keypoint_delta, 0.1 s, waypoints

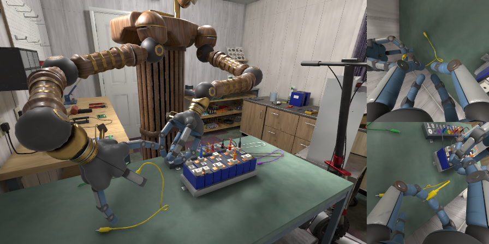R -139 338 446, 41 77 50, 81 -6 -58, 6, tips 0 -13 161, 116 0 177, 0 13 161, -116 0 177. L -40 319 550, -45 71 -55, -23 50 84, 29, tips 0 24 179, 24 0 178, 0 -24 179, -24 0 178. Base. Camera 529, 0 33 94, 100 -1 0

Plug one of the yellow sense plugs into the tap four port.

R546525527513490505501491511t500508494i501500499m500488491r500500500 L499500500498503505500498497t500500499i500500500m500500500r500500500 B500500500
